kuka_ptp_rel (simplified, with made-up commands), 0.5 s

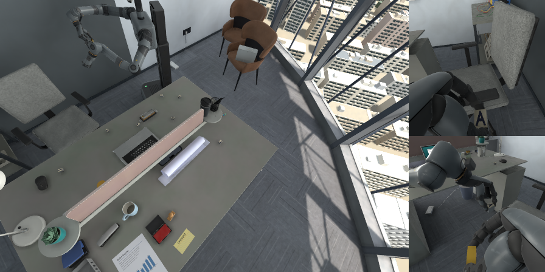R joints 71 54 -46 91 120 -82 6, 541 -60 273, -55 19 -81, 49 86 -14, 11, tips 17 27 123, 25 65 125, 6 45 64, -14 43 57. L joints 38 48 -34 114 32 -85 99, 638 157 176, 20 -42 -88, -80 -60 10, 12, tips 16 -27 123, 25 -65 124, 6 -45 64, -14 -43 57. Torso joints 566. Base. Camera 350 1830 1358, -29 -42 -86, -90 42 10

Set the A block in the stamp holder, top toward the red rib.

R: PTP_REL {A1 -0.03, A2 0.03, A3 0.02, A4 0.12, A5 -0.01, A6 0.07, A7 0.05}
R: GRIP(0.0)
L: PTP_REL {A1 -0.17, A2 0.19, A3 0.19, A4 0.23, A5 0.07, A6 -0.03, A7 -0.06}
L: GRIP(0.0)
SET_base({forward 35.1, left 3.0, turn_left 9.63})
